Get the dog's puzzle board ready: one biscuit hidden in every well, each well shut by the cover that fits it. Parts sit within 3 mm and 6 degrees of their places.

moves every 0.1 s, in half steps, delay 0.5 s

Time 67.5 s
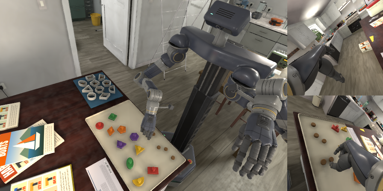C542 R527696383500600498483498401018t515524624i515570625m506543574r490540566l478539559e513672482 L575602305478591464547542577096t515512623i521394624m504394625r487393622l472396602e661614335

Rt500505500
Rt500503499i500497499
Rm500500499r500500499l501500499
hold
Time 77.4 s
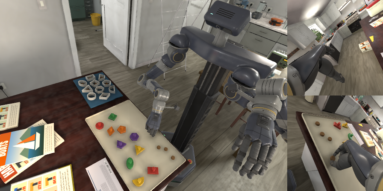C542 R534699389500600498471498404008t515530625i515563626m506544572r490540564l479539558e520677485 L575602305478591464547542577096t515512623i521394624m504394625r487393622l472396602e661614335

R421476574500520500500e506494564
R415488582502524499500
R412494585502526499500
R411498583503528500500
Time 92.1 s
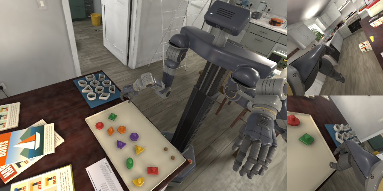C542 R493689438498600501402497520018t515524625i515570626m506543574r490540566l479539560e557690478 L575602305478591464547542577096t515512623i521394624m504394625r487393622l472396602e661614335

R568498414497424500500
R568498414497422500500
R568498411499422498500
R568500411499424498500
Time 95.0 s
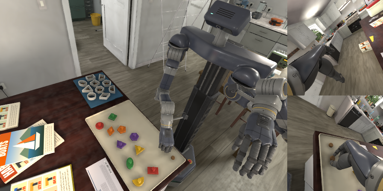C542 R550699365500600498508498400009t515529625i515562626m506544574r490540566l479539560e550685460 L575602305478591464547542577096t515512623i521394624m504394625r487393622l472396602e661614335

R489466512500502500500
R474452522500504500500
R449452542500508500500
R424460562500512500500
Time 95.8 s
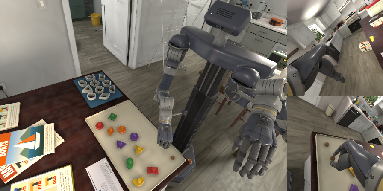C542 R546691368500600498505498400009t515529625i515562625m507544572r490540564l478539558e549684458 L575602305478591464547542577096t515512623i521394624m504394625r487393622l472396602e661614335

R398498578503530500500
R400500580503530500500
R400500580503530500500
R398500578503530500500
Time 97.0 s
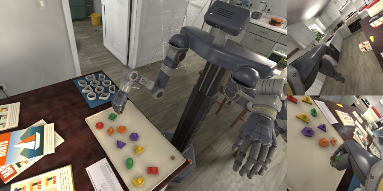C542 R480687418502600501447501415009t515529625i515562625m507544572r490540564l478539558e541685470 L575602305478591464547542577096t515512623i521394624m504394625r487393622l472396602e661614335

R403502577500520500500
R407506573501514502500
R422510563501510502500
R440514547501506502500
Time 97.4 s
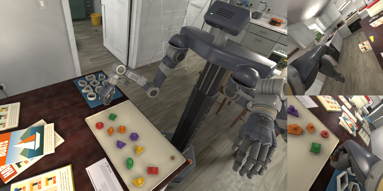C542 R456687435502600502430503429009t515529625i515562625m507544572r490540564l478539558e532682469 L575602305478591464547542577096t515512623i521394624m504394625r487393622l472396602e661614335

R466516527
R486516512
R498510504
hold
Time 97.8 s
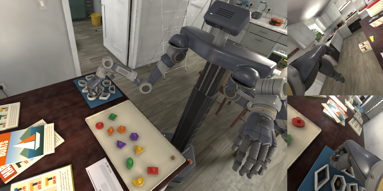C542 R435688451503600502421504439009t515529625i515562625m507544572r490540564l478539558e519675471 L575602305478591464547542577096t515512623i521394624m504394625r487393622l472396602e661614335

hold
hold
hold
hold
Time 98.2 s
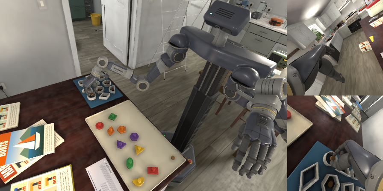C542 R428692456503600502420504441009t515529625i515562625m507544572r490540564l478539558e515672473 L575602305478591464547542577096t515512623i521394624m504394625r487393622l472396602e661614335

R503500500
hold
R502498499
hold
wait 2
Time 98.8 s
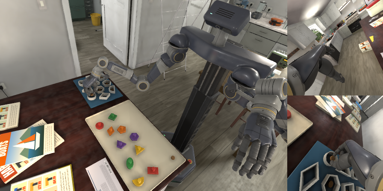C542 R428692456503600502420503441009t515529625i515562625m507544572r490540564l478539558e515672473 L575602305478591464547542577096t515512623i521394624m504394625r487393622l472396602e661614335

R500508503t500501500i500499500
R500516503t501500500i500499500
R500512503t500498500i500502500
Rt500497500i500503500
hold
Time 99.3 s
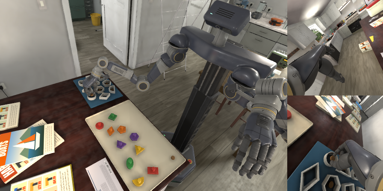C542 R428692456503600502420503441009t515529625i515562625m507544572r490540564l478539558e515672473 L575602305478591464547542577096t515512623i521394624m504394625r487393622l472396602e661614335

hold
R503488500t500495500i500505500
R509476495t500493500i499509500m500500501r500500501l500500501
R530472479m500500502
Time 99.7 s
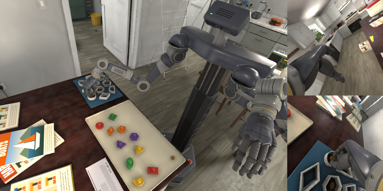C542 R428694456503600502420503441010t515528625i515562625m507544572r490540564l478539558e516673473 L575602305478591464547542577096t515512623i521394624m504394625r487393622l472396602e661614335

R554476461500496500500t500499500i500503500r500500502l500500502
R575482443500492500500
R590488429500488500500t500502500i500499500l501500501
R594494425497484500500
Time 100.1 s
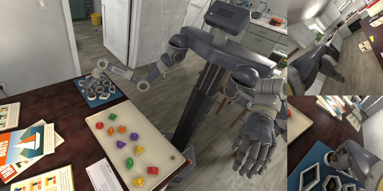C542 R428693456503600502420504441012t515527624i516564625m507544572r490540564l478539558e515673473 L575602305478591464547542577096t515512623i521394624m504394625r487393622l472396602e661614335

R594498425497480500500
R597500426500474500500
R596500427500472500500
R596500427499472498500
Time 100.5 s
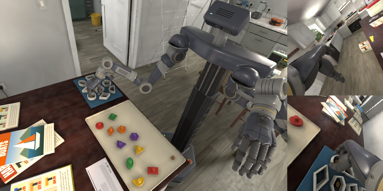C542 R441688445502600503422503437019t515523624i515570625m507544574r490540566l478539560e524678470 L575602305478591464547542577096t515512623i521394624m504394625r487393622l472396602e661614335

R594500425497472500500
R594498425497470500500
R596498427497470500500
R596500427497472500500
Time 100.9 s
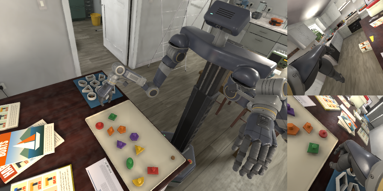C542 R460688430501600502432502427018t515524624i515570625m507544574r490540566l479539560e533682469 L575602305478591464547542577096t515512623i521394624m504394625r487393622l472396602e661614335

R596500427499472498500
R594498425499470498500
R593498427497470500500
R594500428497472500500
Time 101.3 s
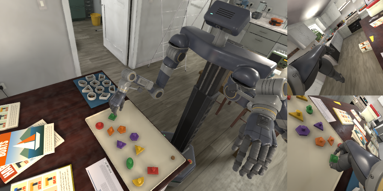C542 R481688413500600501450501414018t515524624i515570625m507544574r490540566l479539560e541685469 L575602305478591464547542577096t515512623i521394624m504394625r487393622l472396602e661614335

R596500427497472500500
R596498427497472500500
R594498428497472500500
R594498428497474500500
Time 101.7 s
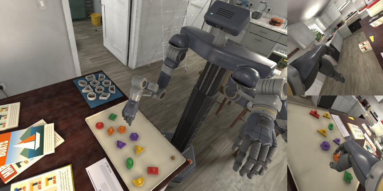C542 R505687394500600500473500404018t515524624i515570625m507544574r490540566l479539560e545686467 L575602305478591464547542577096t515512623i521394624m504394625r487393622l472396602e661614335

R594500428497478500500
R593504427497482500500
R590510429499486498500e516482454
R576520441499490498500
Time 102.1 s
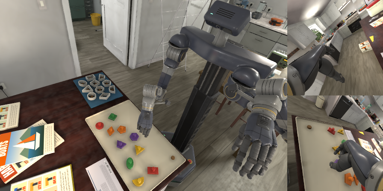C542 R524688380500600499492499400018t515524624i515570625m507544574r490540566l479539560e545685462 L575602305478591464547542577096t515512623i521394624m504394625r487393622l472396602e661614335

R558528457497494500500
R533530477
R512526492
R501516502
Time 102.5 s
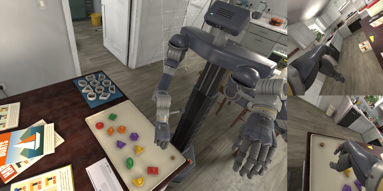C542 R545688363500600498510499400018t515524624i515570625m507544574r490540566l479539560e545681453 L575602305478591464547542577096t515512623i521394624m504394625r487393622l472396602e661614335

hold
hold
hold
hold
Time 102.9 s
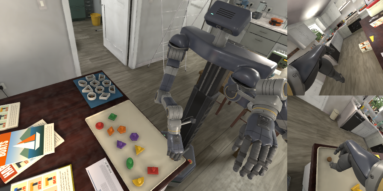C542 R559694352500600498515498401018t515524624i515570625m507544574r490540566l479539560e549679447 L575602305478591464547542577096t515512623i521394624m504394625r487393622l472396602e661614335

hold
R500498506
hold
hold
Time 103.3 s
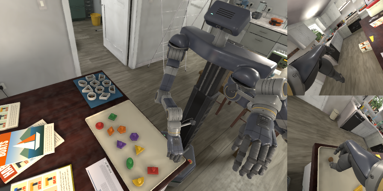C542 R559696352500600498515498401018t515524624i515570625m507544574r490540566l479539560e549679448 L575602305478591464547542577096t515512623i521394624m504394625r487393622l472396602e661614335

hold
R500512506t500508500i500492500
R500524506t500502500i500498500
R501520504t500502500i500498500m500500499r500500499l500500499
R500508503t500504500i500495500m500500501r499500500l500501500
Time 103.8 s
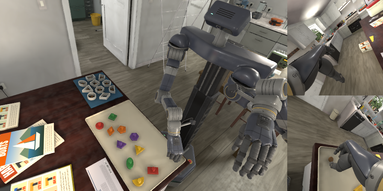C542 R559696352500600498515498401018t515524624i515570625m507544574r490540566l479539560e549680448 L575602305478591464547542577096t515512623i521394624m504394625r487393622l472396602e661614335

Rt500504500i500495500l500501500
Rt500504500i500495500r500500501l500500501
Rt500506500i501496500
Rt500503499i500497499m500500499r500500499l500499500
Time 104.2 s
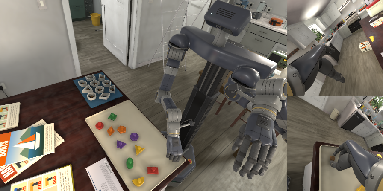C542 R559699353500600498515498401012t515528624i515566625m507544574r490540566l479539560e549680450 L575602305478591464547542577096t515512623i521394624m504394625r487393622l472396602e661614335

Ri500498499m500500498l500500499
R500504503r500500498l500500498
R500496503m500500498
R498484504
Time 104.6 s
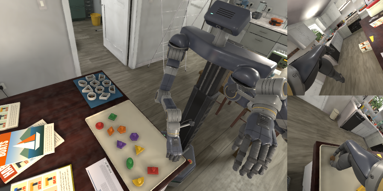C542 R559699353500600498515497401009t515529625i515563626m507544575r490540566l479539560e550680450 L575602305478591464547542577096t515512623i521394624m504394625r487393622l472396602e661614335

R489464512500502500500
R476452527500506500500
R453454552500510500500
R431464573500514500500
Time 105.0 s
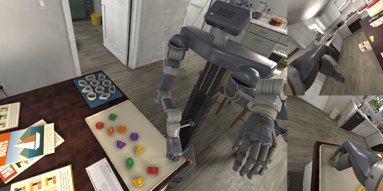C542 R559699353500600498515498401009t515529624i515562625m507544573r490540565l478539559e549680450 L575602305478591464547542577096t515512623i521394624m504394625r487393622l472396602e661614335

R418478585500520500500
R412488591503524500500
R410496592503528500500
R409500593503532500500
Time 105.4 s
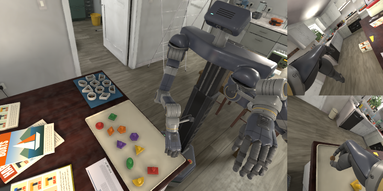C542 R553691359500600498511498401009t515529624i515562625m507544572r490540564l478539558e548681451 L575602305478591464547542577096t515512623i521394624m504394625r487393622l472396602e661614335

R409500593504532499500
R409500593503532500500
R409500593503532500500
R409500593503532500500
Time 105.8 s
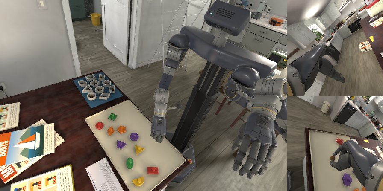C542 R534687377500600498493498400009t515529624i515562625m507544572r490540564l478539558e548685462 L575602305478591464547542577096t515512623i521394624m504394625r487393622l472396602e661614335

R409500593503532500500
R410500592502532499500
R410500592502532499500
R410500592503532500500
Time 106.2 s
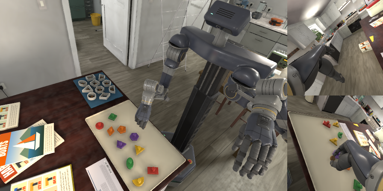C542 R516687395500600499471499404009t515529624i515562625m507544572r490540564l478539558e549687469 L575602305478591464547542577096t515512623i521394624m504394625r487393622l472396602e661614335

R410500592503532500500
R410498592503532500500
R410500592502530499500
R410500592502526499500
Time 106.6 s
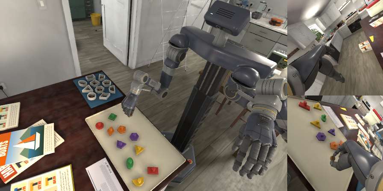C542 R495687415501600500448501414009t515529624i515562625m507544572r490540564l478539558e550688474 L575602305478591464547542577096t515512623i521394624m504394625r487393622l472396602e661614335

R412502591501520502500
R415506585501514502500
R430512572500508500500
R450518555501504502500
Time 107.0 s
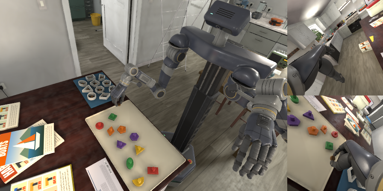C542 R475687435502600502429503430009t515529624i515562625m507544572r490540564l478539558e545687473 L575602305478591464547542577096t515512623i521394624m504394625r487393622l472396602e661614335

R474520531501502502500
R492520509
R500512500
hold
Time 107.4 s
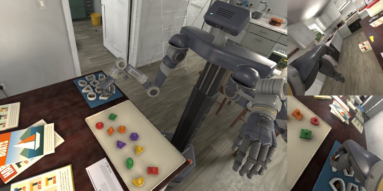C542 R456689454503600502420504440009t515529624i515562625m507544572r490540564l478539558e534684473 L575602305478591464547542577096t515512623i521394624m504394625r487393622l472396602e661614335

R503500500
hold
hold
hold
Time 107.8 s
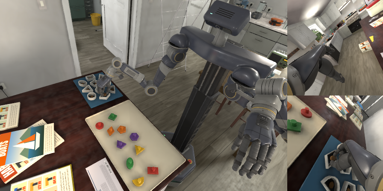C542 R450693460503600502419504441009t515529624i515562625m507544572r490540564l478539558e531683474 L575602305478591464547542577096t515512623i521394624m504394625r487393622l472396602e661614335

hold
R503500500
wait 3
R498506501t500501500i500499500
R498514501t501500500i500499500
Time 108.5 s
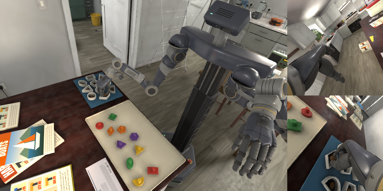C542 R450693459503600502419504441009t515529624i515562625m507544572r490540564l478539558e532683474 L575602305478591464547542577096t515512623i521394624m504394625r487393622l472396602e661614335

R498512501t500498500i500502500
hold
hold
hold
Rt501498500
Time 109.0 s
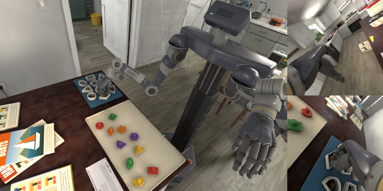C542 R450694459503600502419504441009t515529624i515562625m507544572r490540564l478539558e532683474 L575602305478591464547542577096t515512623i521394624m504394625r487393622l472396602e661614335

hold
hold
Rt501498501
hold
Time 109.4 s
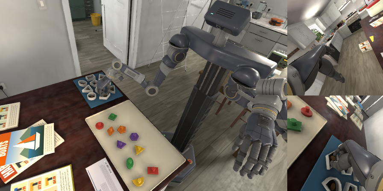C542 R450695459503600502419504441011t515528624i515564625m507544572r490540564l478539558e532683474 L575602305478591464547542577096t515512623i521394624m504394625r487393622l472396602e661614335

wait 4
Rt502498501
hold
hold
hold
Rt502497501
hold
hold
hold
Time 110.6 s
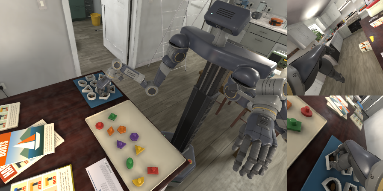C542 R450695459503600502419504441012t515527624i515564625m507544572r490540564l478539558e532683474 L575602305478591464547542577096t515512623i521394624m504394625r487393622l472396602e661614335

Rt502498500i499501500
hold
hold
Rt503498500i500502500
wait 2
R503504503t502496501i499505501
R503494503t502494501i499509501m500500501r500500501l500500501
R502480506i499510501
R500460518i499510500m500500502
R499448535498504501500t500498500r500500501l501500501
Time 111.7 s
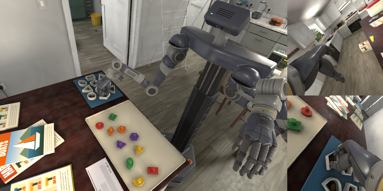C542 R450695459503600502419504441012t515526624i516563625m507544572r490540564l478539558e532683474 L575602305478591464547542577096t515512623i521394624m504394625r487393622l472396602e661614335

R501450565498506501500t499502500i500499500
R501462592498508501500t498503499i500496500
R500476609498512501500
R499486615498512501500
R501494616498512501500
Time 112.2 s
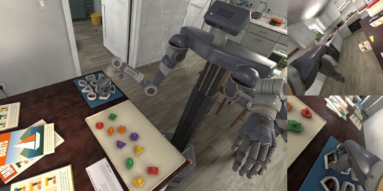C542 R450689461503600502419503441023t517521625i515574625m507544574r490540565l478539559e528681475 L575602305478591464547542577096t515512623i521394624m504394625r487393622l472396602e661614335

R499498615501514502500i500499500
R500500612501512502500
R501500608498510501500
R502500594498508501500
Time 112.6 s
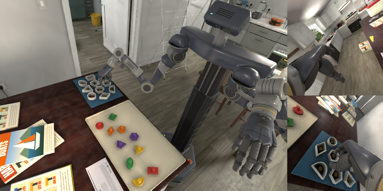C542 R449681482502600501415502448019t515524624i515571625m507544574r490540566l479539560e523679480 L575602305478591464547542577096t515512623i521394624m504394625r487393622l472396602e661614335

R501502577501506502500
R500506548
R501508526
hold
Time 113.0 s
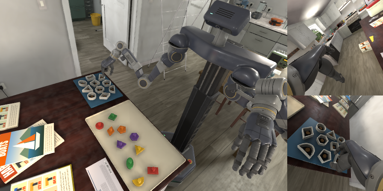C542 R449681507501600500410500456018t515524624i515570625m507544574r490540566l479539560e518676489 L575602305478591464547542577096t515512623i521394624m504394625r487393622l472396602e661614335

R503500503
hold
hold
hold
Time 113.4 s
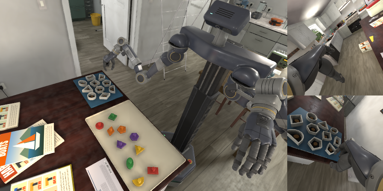C542 R449682521500600500409500459018t515524624i515570625m507544574r490540566l479539560e517674493 L575602305478591464547542577096t515512623i521394624m504394625r487393622l472396602e661614335

Rt515507501i500508501m499499504r500500501
Rt539524493i501536496m498509530r499501517l500499504
Rt550544478i505558484m496551551r496527548l496507529
Rt537558462i508556476m496596532r491579546l488541544
Rt504560455i509538476m500596500r493598516l477575526
Rt488540469i508517486r496574489l483572500
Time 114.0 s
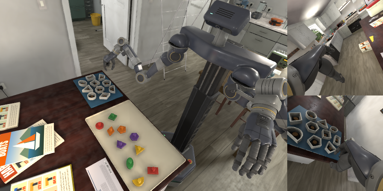C542 R449683522500600500409500459018t515524624i515570625m507544574r490540566l479539560e517674494 L575602305478591464547542577096t515512623i521394624m504394625r487393622l472396602e661614335

Rt490517486i504505496l495545483
Rt495502500i503496504m501500500r501509492l501511492
Rt496493510i502486512m500451520r502479512l502497502
Rt488486516i503481515m500403500r505423511l507457515
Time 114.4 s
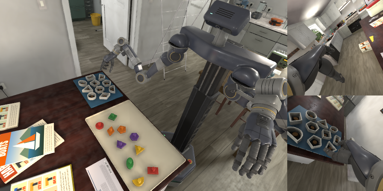C542 R449683522500600500409500459029t568563605i519624613m503590626r487565615l476546590e517674494 L575602305478591464547542577096t515512623i521394624m504394625r487393622l472396602e661614335

Rt479480516i502478515m501403459r507400473l516425492
Rt480483512m502441442r505427445l516429462
Rt485491503i500491505r503473445l516465453
Rt494497499i500494503m500498487l507494472
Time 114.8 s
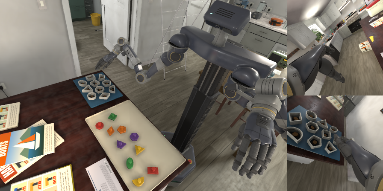C542 R449683522500600500409500459026t559601577i527638603m505646609r483639603l460617591e517674494 L575602305478591464547542577096t515512623i521394624m504394625r487393622l472396602e661614335

Rt498498500m500500493l499500490
R500500500500502500500i500497501m500501495l500500495
R500506500500506500500t500498501l500501497
R500518500500512500500
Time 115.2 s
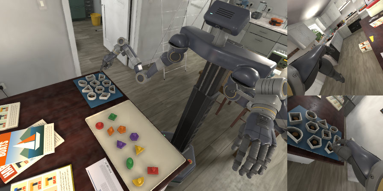C542 R449683522500600500409500459000t539583594i529616619m506541582r490539585l473543586e517674494 L575602305478591464547542577096t515512623i521394624m504394625r487393622l472396602e661614335

R505536493500524500500
R507550486500532500500
R506550489500522500500
R505540496
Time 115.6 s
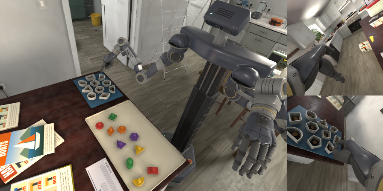C542 R449683522500600500408500460000t533579595i529610622m506540565r490538559l478537555e517674493 L575602305478591464547542577096t515512623i521394624m504394625r487393622l472396602e661614335

R503526500500502500500
R501514502
R503506500
R507502499
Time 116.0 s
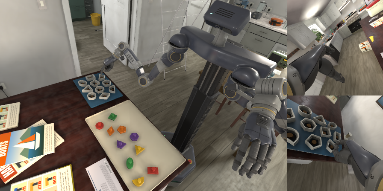C542 R449692520501600500403501477000t533578595i529610621m506540564r490538559l478538555e525680488 L575602305478591464547542577096t515512623i521394624m504394625r487393622l472396602e661614335

R506502498500500500500
R504500499
R503488500
R500476497i500498501e485492495
